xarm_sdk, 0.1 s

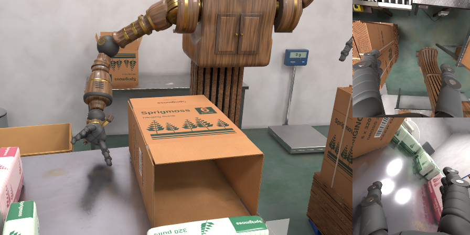R 419 -589 97, 99 -1 -12, 8 -66 74, 126, tips 0 -76 145, 23 74 147, 0 74 147, -23 74 147. L 435 370 421, 0 0 -100, 0 -100 0, 126, tips 0 76 145, 23 -74 147, 0 -74 147, -23 -74 147. Camera 1574 -511 669, -92 17 -37, 17 99 3
right.set_servo_cartesian([418.7, -588.9, 96.6, 99.2, -41.2, 83.4])
right.set_gripper_position(850)
right.move_thumb(0.0, -75.7, 144.9)
right.move_index(23.0, 74.2, 146.7)
right.move_middle(0.0, 73.7, 146.7)
right.move_ring(-23.0, 73.7, 146.7)
left.set_servo_cartesian([435.4, 369.6, 421.1, -180.0, 0.0, 0.0])
left.set_gripper_position(850)
left.move_thumb(0.0, 75.8, 144.9)
left.move_index(23.0, -74.1, 146.5)
left.move_middle(0.0, -74.1, 146.5)
left.move_ring(-23.0, -74.1, 146.5)

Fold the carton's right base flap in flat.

right.set_servo_cartesian([470.7, -592.3, 105.5, 105.4, -42.3, 77.7])
right.move_thumb(0.0, -75.3, 145.1)
right.move_index(23.0, 74.3, 146.8)
right.move_middle(0.0, 73.6, 146.8)
right.move_ring(-23.0, 73.6, 146.8)
left.set_servo_cartesian([435.4, 370.0, 421.0, -180.0, 0.0, 0.0])
